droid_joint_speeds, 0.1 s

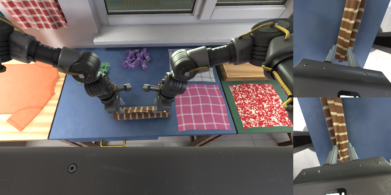R joints 78 16 -111 109 -55 -18 84, 401 -46 838, -1 25 -97, 100 6 1, 31. L joints 83 25 -121 117 -46 -20 86, 398 118 839, 2 -25 -97, -100 -5 -1, 34. Torso joints 797. Base. Head 0 62. Camera 115 1 1474, 47 0 -88, 0 -100 0

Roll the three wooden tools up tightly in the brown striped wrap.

[-0.10, 0.46, 0.02, 0.13, 0.31, 0.08, -0.43, 0.74, -0.12, 0.49, 0.01, 0.08, 0.38, 0.12, -0.59, 0.72, 0.004, 0.000, 0.000, 0.00, 0.00, 0.00]
